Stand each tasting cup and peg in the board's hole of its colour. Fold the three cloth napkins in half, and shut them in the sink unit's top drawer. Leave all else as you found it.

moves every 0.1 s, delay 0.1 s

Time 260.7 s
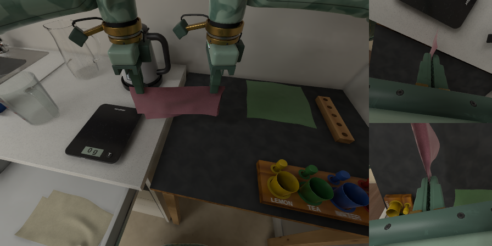C550 R520564332500600500499500600003e587510298 L473564331500600500499500600002e411518300 E500550

B488505574
B488506577
B488506579
B487506579
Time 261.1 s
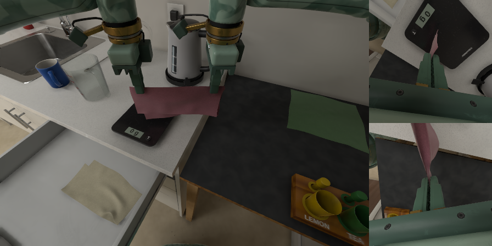C550 R520564332500600500499500600003e587510298 L473564332500600500499500600002e411518301 E500550

B487506578
B488506576
B489505573
B489505568
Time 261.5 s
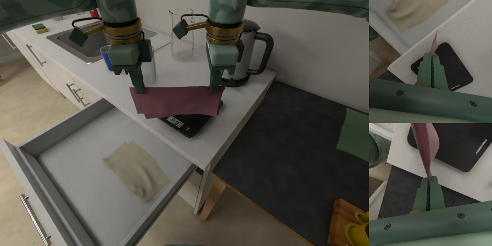C550 R520564332500600500499500600003e587510298 L473564332501600500499500600002e411518301 E500550

R501500499500500501500 B490505563
B491504557
B492504550
B493504542
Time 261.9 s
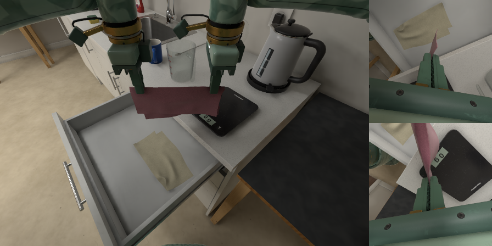C550 R520564332500600500499500600003e587510299 L473564332501600500499500600002e411518300 E500550

B495503534
B496502525
B498501516
hold
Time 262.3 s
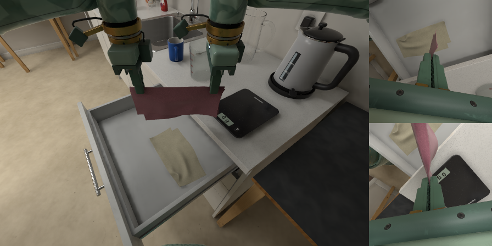C550 R520564332500600500499500600003e585510299 L473564332501600500499500600002e409518298 E500550

R501499500
hold
hold
hold
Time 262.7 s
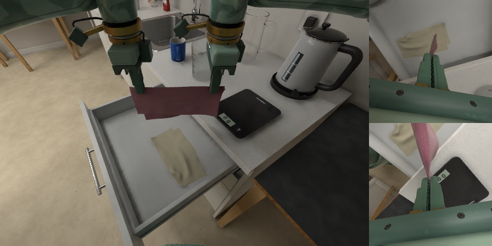C550 R520564332499600500499500600003e584510300 L473564332500600500499500600002e408518298 E500550

hold
hold
hold
hold
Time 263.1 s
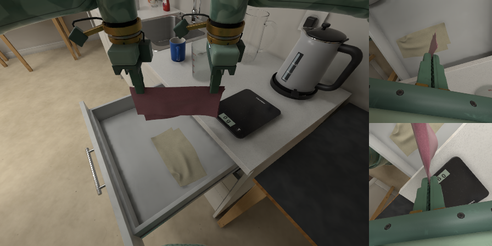C550 R520564332499600500499500600003e584510300 L473564332500600500499500600002e408518298 E500550

hold
hold
hold
hold
hold
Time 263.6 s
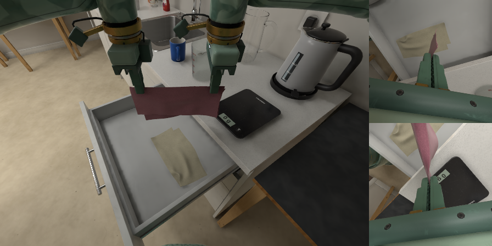C550 R520564332499600500499500600003e584510300 L473564332500600500499500600002e408518298 E500550

hold
R500500499
R498501495500503500500 L498501500500503500500
R495503491499506499500 L495503500500506501500
R490505485499509500500 L491505500499509501500
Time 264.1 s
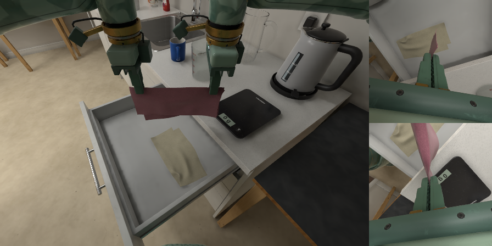C550 R519564331500600500502500600003e584510300 L472564332500600500502500600002e408518298 E500550

R487507480499511500500 L489506500499512500500
R486508478498513501500 L489507500498513500500
R485508478498513501500 L490508500498513501500
R485508479498513501500 L491508500499513501500
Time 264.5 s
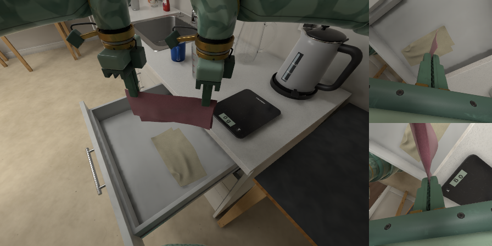C550 R514568322499600498520502598003e583512301 L467568332499600497520503598002e406519297 E500550

R484508479498513501500 L491508500499513500500
R483507479498513501500 L491507499498513500500
R483508479498513501500 L491507499498513501500
R482508479499513501500 L492508500499513501500
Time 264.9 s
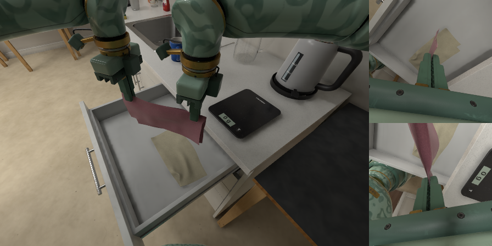C550 R507571313498600495540505592003e579516303 L463571332498600495540505592002e403520296 E500550

R482508480499514501500 L493508499499514501500
R482509480499514502500 L494508499499514501500
R482509481498513502500 L495509499499513501500
R482511482498512502500 L494511498499512502500
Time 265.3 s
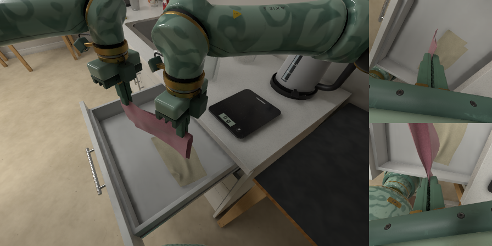C550 R499575304496600494558507581003e574520305 L460575332496600494558508581002e402520295 E500550

R481514482498511502500 L493513496498511502500
R481516483498509503500 L492516495498509502500
R482517484498508503500 L492518495498508502500
R483519485498508503500 L492519494497508502500
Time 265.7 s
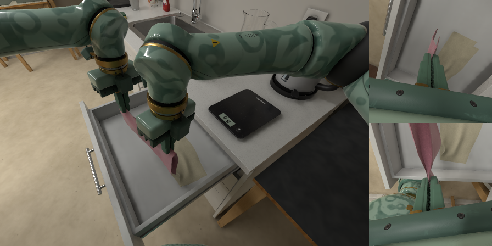C550 R490583296491599491571512569003e566529307 L457583330491599492571512570002e401523295 E500550

R482520485498508503500 L492519494497508503500
R482520485497508503500 L493519494498508503500
R483519486498508503500 L493519494498508503500
R483519486498508504500 L493519494498508503500
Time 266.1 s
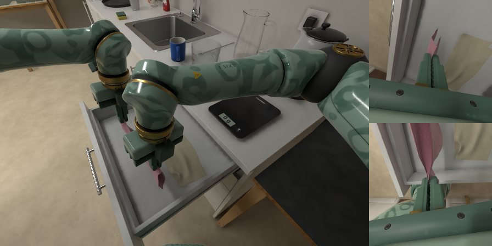C550 R483591290487599489578517561003e561536308 L454591328486598489577517561002e401525295 E500550

R483520487498507504500 L492520493498507503500
R484522488498504504500 L490521492498504503500
R485522489498501504500 L487522491498501504500
R486521490498500504500 L487521491498500504500
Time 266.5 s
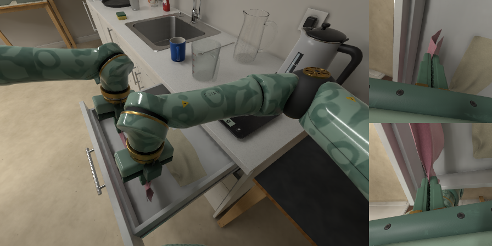C550 R475600285481597487581523553003e556545307 L449600325481597487581523554002e400529295 E500550

R488519491498500504500 L488519491498500504500
R491514494498500503500 L491514493498500503500
R495509496499500502500 L494509496
R498504497 L497504498
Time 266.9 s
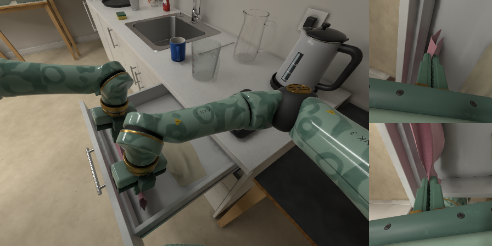C550 R471608282476596484580529552003e554553305 L445608322476596484580529553002e399532295 E500550

R499500499
hold
hold
hold
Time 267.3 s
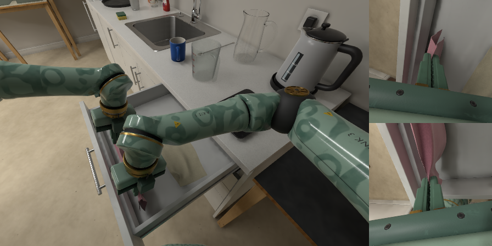C550 R470609282476596484580529553003e553554305 L444609321476596484580529553002e398533294 E500550

hold
hold
hold
hold
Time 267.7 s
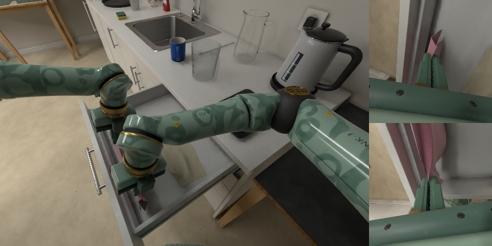C550 R470609282476596484580529553003e553554305 L444609321476596484580529553002e398533294 E500550

hold
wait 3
R501503500 L500502500499501501500
R502506500499501501500 L501505500
R503510501 L502510501499500501500
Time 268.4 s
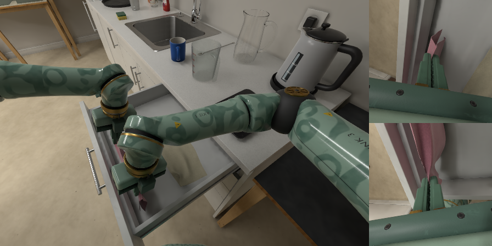C550 R471610282475596484580530552003e554555305 L444610322475595484580530552002e399533295 E500550

R504512501499500502500 L503513502499500501500
R505513503 L505513503499500502500
R507512504499500502500 L507512503499500503500
R508511505498500503500 L508511504499500503500
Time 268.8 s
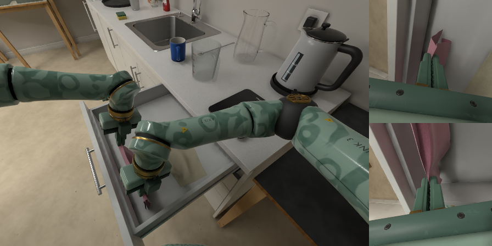C550 R472615283473595482580532552003e557558304 L446615323473594482579533552002e402536297 E500550

R509511505 L508510505499500502500
R509511505499500502500 L509510505499500502500
R509511506499500502500 L509510505499500502500
R509510505499500502500 L509510506
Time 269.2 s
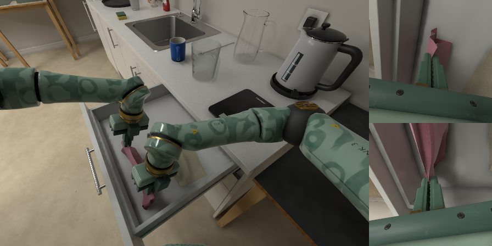C550 R477621286470593480578536551003e564563303 L450621325469593479578537551002e411540301 E500550

R509510505499500502500 L509511506499500501500
R509510506499500502500 L509510505499500502500
R509510506499500502500 L509510505
R510510506499500502500 L509510505500501502500
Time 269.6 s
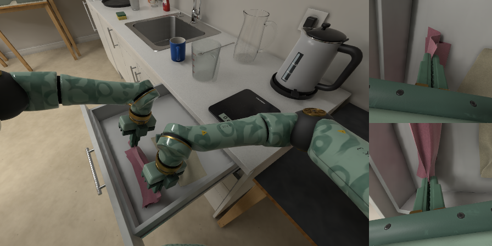C550 R480625288467592479577539550003e568566302 L454625328467592478577540550002e416543303 E500550

R510510505499500501500 L509510506499500502500
R509510505499500502500 L510510506499500502500
R509510505499500502500 L510510506499500502500
R510509506498500502500 L509509506499500502500
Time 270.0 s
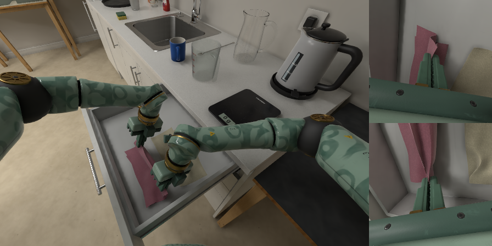C550 R484630291465591477576542550003e574568300 L458630330464590476576543549002e424547305 E500550

R510510506498500502500 L509509505
R510510506499500502500 L509509506500500502500
R510509506499500502500 L510509506499501503500
R510508506499500502500 L510508506
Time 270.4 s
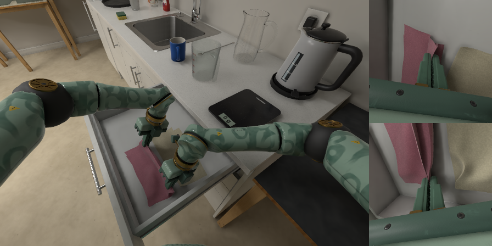C550 R489634294462589475575545549003e579571298 L462634333462589475574546549002e433550305 E500550

R509506505499500502500 L509506506499500502500
R507504504 L507504504
R504503502499500501500 L505503502500500501500
R502502501
